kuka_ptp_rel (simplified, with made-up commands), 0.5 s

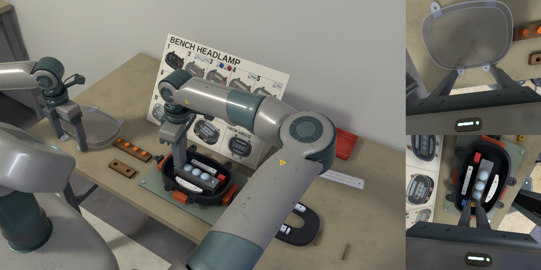R joints 109 8 -96 103 -73 82 -12, 490 75 67, 0 0 -100, -96 -27 0, 14. L joints 127 87 -119 137 98 -94 56, 365 431 14, 0 -1 -100, 10 -99 1, 98. Torso joints 560. Camera -15 -396 840, 57 44 -70, 63 -78 2

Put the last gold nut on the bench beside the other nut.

R: PTP_REL {A1 2.10, A2 2.44, A3 1.67, A4 1.27, A5 2.39, A6 1.86, A7 -0.10}
R: GRIP(0.0)
L: PTP_REL {A1 0.04, A2 0.00, A3 0.03, A4 0.09, A5 0.03, A6 -0.04, A7 0.09}
L: GRIP(87.5)
